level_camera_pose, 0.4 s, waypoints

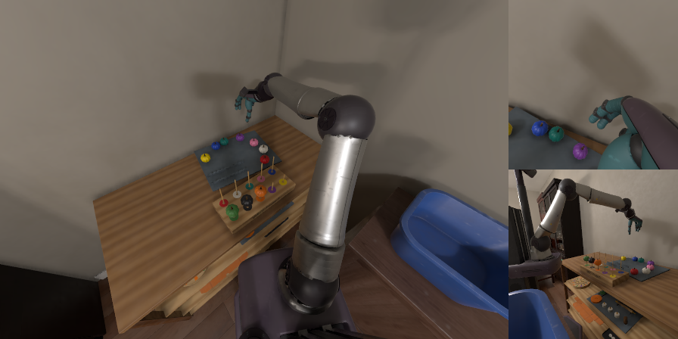R -53 441 709, -27 96 7, -50 -20 84, 72, tips 15 3 125, 24 91 126, 7 90 125, -10 40 66, -21 39 59. Base. Head -8 50. Camera 759, 0 77 64, 100 0 0
R487610427473596507450480584072t500500500i500500500m500500500r500500500l500500500 B500500500 E500500

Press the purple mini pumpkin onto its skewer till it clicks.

R482645456464592516478475594073m500499500r500500499l501500499
